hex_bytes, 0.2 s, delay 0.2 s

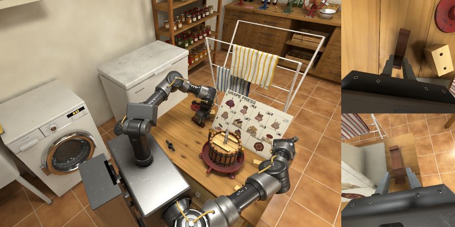R 604 998 682, 37 82 43, 76 0 -65, 43. L 154 991 986, -13 98 15, 77 0 64, 24. Base. Camera 1825, -4 68 73, 100 6 0

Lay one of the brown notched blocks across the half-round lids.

7E27FF8308008008009BD800800800800800800C80800800800
